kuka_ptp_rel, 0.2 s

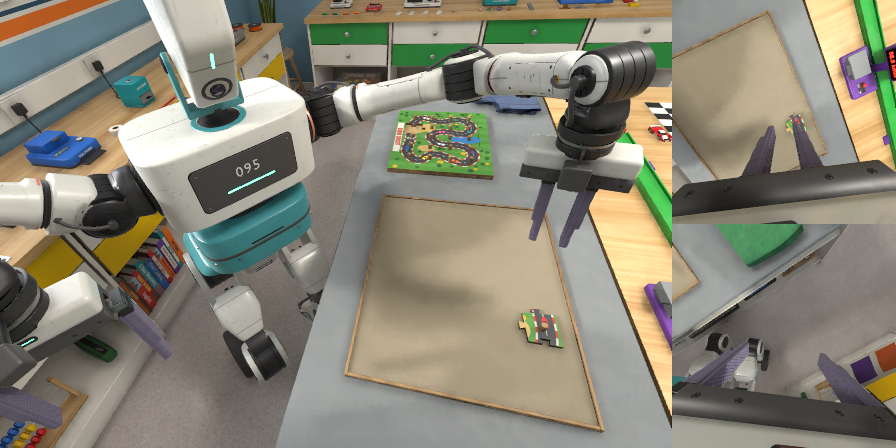R joints -7 126 27 116 130 -89 36, 341 -319 194, 0 0 -100, 0 -100 0, 128. L joints 110 43 -87 68 -86 107 139, 558 336 191, 9 3 -100, 91 40 10, 32. Torso joints 194. Base. Camera 670 -147 628, -60 37 -71, 59 80 -8

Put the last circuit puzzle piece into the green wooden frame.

R: PTP_REL {A1 0.03, A2 0.01, A3 0.03, A4 -0.16, A5 0.07, A6 -0.13, A7 -0.10}
L: PTP_REL {A1 1.88, A2 3.20, A3 -4.86, A4 4.90, A5 5.18, A6 -0.74, A7 2.47}
SET_torso({t1 -1.0})
